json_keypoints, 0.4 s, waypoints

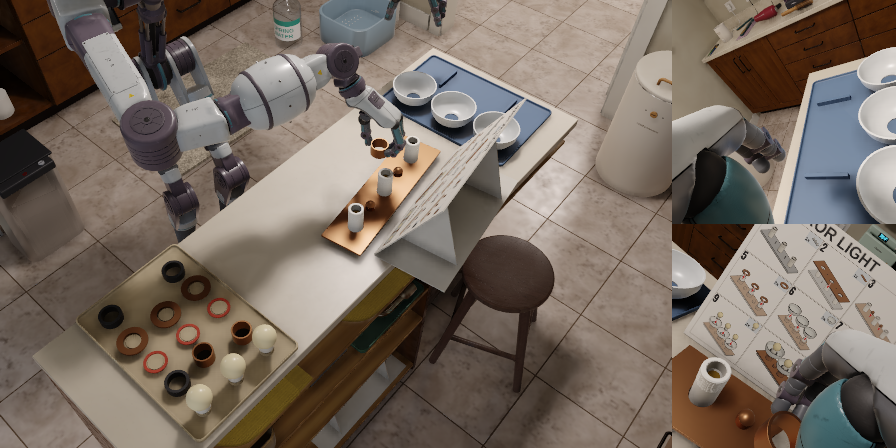R 679 246 132, -1 -1 -100, 92 40 -1, 38, tips 21 29 153, 34 86 155, 9 88 155. L 382 612 194, 0 0 -100, -70 -71 0, 119, tips 22 14 152, 34 -130 153, 9 -130 155. Camera 1557 -551 1267, -50 38 -78, 60 80 0
{"right": {"points": [680.4, 246.6, 251.7, 652.5, 234.2, 132.0, 705.5, 257.5, 131.3], "thumb": [21.2, 28.7, 153.2], "index": [33.6, 86.1, 155.0], "middle": [9.2, 87.9, 154.6]}, "left": {"points": [381.6, 612.5, 314.1, 333.1, 562.8, 194.1, 430.9, 661.6, 194.2], "thumb": [21.9, 13.5, 151.6], "index": [33.9, -130.1, 153.4], "middle": [8.7, -129.8, 154.8]}}

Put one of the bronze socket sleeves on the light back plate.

{"right": {"points": [688.3, 353.4, 256.1, 669.1, 341.5, 136.3, 705.1, 365.4, 135.9], "thumb": [22.2, 40.5, 151.1], "index": [32.7, 80.1, 153.9], "middle": [9.1, 83.1, 153.4]}, "left": {"points": [381.3, 612.5, 314.1, 332.9, 562.7, 194.0, 430.8, 661.4, 194.1], "thumb": [21.8, 13.6, 151.5], "index": [33.1, -129.6, 153.3], "middle": [8.7, -129.9, 154.8]}}
